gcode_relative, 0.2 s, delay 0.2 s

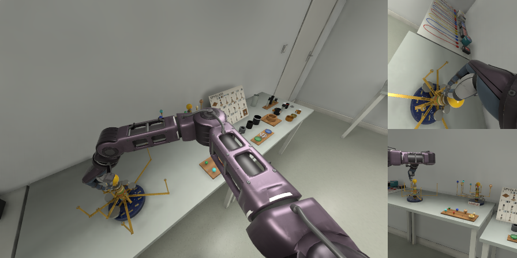R 448 156 206, -1 -6 -100, 20 98 -7, 4, tips 14 25 105, 14 47 106, 5 36 57, -8 35 50, -18 34 45. Base. Camera 131 -34 635, 72 -29 -63, -38 -93 0

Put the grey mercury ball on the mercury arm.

G91 G1 X0.5 Y0.6 Z-2.3 A0.0 B0.0 C0.0 S0.3
